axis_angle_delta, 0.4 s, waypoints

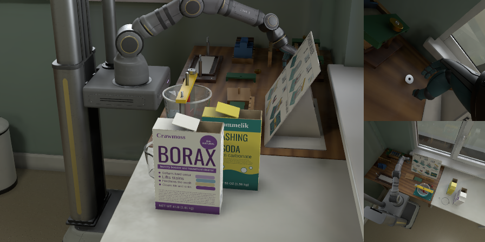R 666 155 79, -1 0 -100, 99 -14 -1, 41, tips 12 12 104, 18 67 105, 4 66 105. Base. Camera 575 -1929 821, -15 89 -42, 99 16 -1

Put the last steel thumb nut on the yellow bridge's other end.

position: 2.7 1.0 -2.2; rotation: 0.04 -0.22 0.97 2.2; gripper: 4.1; thumb: 0.0 0.0 0.0; index: 0.0 0.0 0.0
base: 0.0 0.0 0.0
